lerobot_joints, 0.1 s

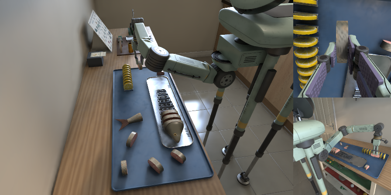R joints -6 109 82 91 70 96 -3, 617 -354 114, 0 -1 -100, -99 -10 0, 19. Torso joints 564. Base. Camera 708 758 700, -9 -77 -63, -99 14 -2
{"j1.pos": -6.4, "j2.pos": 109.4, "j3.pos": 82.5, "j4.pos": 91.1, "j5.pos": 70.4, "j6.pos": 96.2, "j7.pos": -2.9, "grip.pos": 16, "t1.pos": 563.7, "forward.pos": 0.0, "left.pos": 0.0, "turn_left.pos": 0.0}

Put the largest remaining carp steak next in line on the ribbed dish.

{"j1.pos": -15.9, "j2.pos": 110.5, "j3.pos": 79.7, "j4.pos": 100.7, "j5.pos": 67.7, "j6.pos": 95.6, "j7.pos": -15.2, "grip.pos": 12, "t1.pos": 563.7, "forward.pos": 0.0, "left.pos": 0.0, "turn_left.pos": 0.0}
